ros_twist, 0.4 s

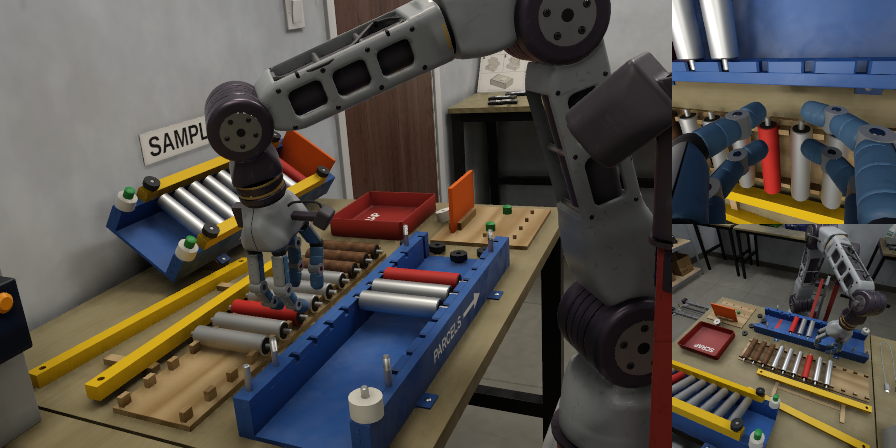R 675 195 85, -1 -28 -96, -1 96 -28, 28, tips 19 -22 147, 18 22 147, -18 22 147, -18 -22 147. Camera 205 887 434, 48 -83 -30, -88 -47 -10

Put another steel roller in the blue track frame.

twist: {linear: {x: 0.155, y: 0.099, z: -0.027}, angular: {x: 0.00, y: 0.01, z: 0.00}}
gripper: {position: 0.028}
thumb: {thumb_x: 0.000, thumb_y: 0.000, thumb_z: 0.000}
index: {index_x: 0.000, index_y: 0.000, index_z: 0.000}
middle: {middle_x: 0.000, middle_y: 0.000, middle_z: 0.000}
ring: {ring_x: 0.000, ring_y: 0.000, ring_z: 0.000}
